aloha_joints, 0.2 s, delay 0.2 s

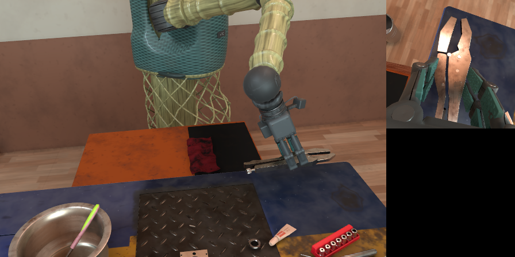R joints 106 -2 -66 76 -90 82 -117, 854 -577 984, 29 29 -91, 71 -71 0, 54. Torso joints 652. Camera 1166 -1323 1521, -58 65 -50, 77 64 -5
[1.853, -0.043, -1.147, 1.334, -1.565, 1.436, -2.045, 0.48, 0.652]

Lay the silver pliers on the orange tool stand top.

[1.898, -0.113, -1.175, 1.660, -1.485, 1.369, -2.010, 0.39, 0.653]
